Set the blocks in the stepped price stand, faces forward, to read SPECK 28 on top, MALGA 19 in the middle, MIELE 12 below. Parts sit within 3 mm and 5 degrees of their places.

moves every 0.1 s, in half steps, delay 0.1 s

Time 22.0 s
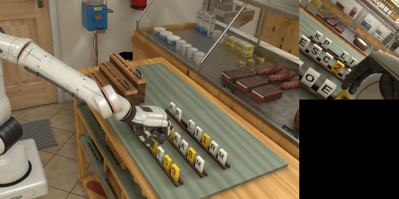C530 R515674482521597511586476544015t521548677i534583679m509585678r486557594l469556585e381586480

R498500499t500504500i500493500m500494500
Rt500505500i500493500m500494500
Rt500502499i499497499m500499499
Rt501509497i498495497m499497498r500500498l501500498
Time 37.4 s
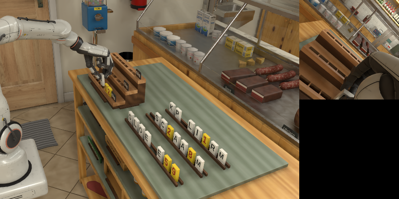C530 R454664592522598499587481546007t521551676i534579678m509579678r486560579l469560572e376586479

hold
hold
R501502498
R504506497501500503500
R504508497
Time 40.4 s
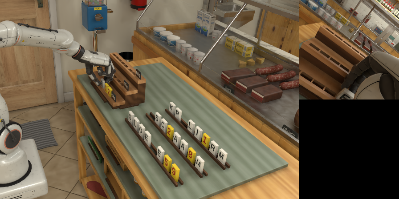C530 R455672590517598510588480544018t521547676i534587678m509585678r486557584l469559576e374586476

Rm500503500r500500504l501497506
R501496498m500504501r500500503l501498504
R499492497t500497500i500502500m500507501r500500503l500500502
R500474496m500507501r500500503l501500502
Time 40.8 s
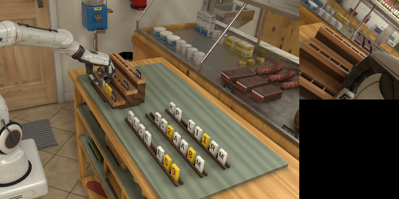C530 R454670590517598510588480544021t521545676i534588678m509588677r486557590l469556583e374586475

R504454491m500506501r500500503
R519440469m500502501r500500503
R535440441501500498500m500498500l500500501
R548458417
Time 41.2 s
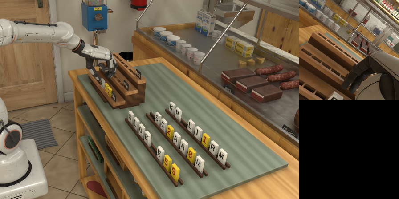C530 R460658582518598510587479544025t521544676i534589678m509591678r486557594l470556585e370587470

R554482404
R558500401
R559504399499502497500
R559506399500502496500
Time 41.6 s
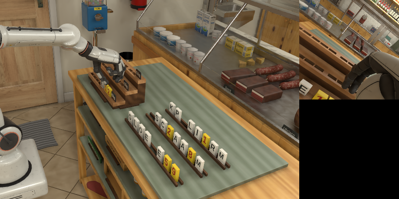C530 R470658563518598511587479544024t521544676i534589678m509590678r486557594l470556585e360590465

R556504400
R557506399499500497500
R558506401
R558508401497500496500
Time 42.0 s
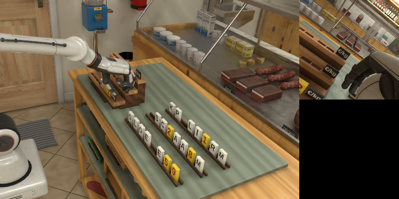C530 R482659542520597512587477544024t521544676i534589678m509590678r486557594l470556585e352591469

R558508401
R555512402
R553518408
R541528428
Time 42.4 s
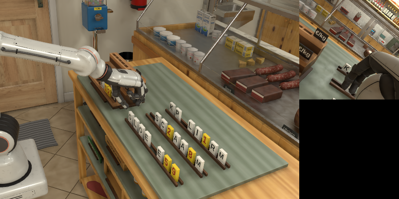C530 R494662521521597512587476544024t521544676i534589678m509590678r486557594l470556585e355589478

R526534455
R512524479
R503508495499502497500
hold
